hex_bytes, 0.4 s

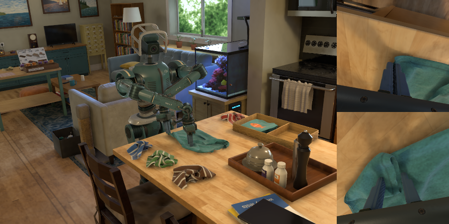R 90 826 1771, 7 99 -8, -19 9 98, 32. L -40 810 1928, 13 97 -20, 81 2 58, 3. Base. Camera 843, -2 33 94, 100 5 0

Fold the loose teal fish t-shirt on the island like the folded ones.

80C8427FC800800800C9A800800800800800800F7C800800800
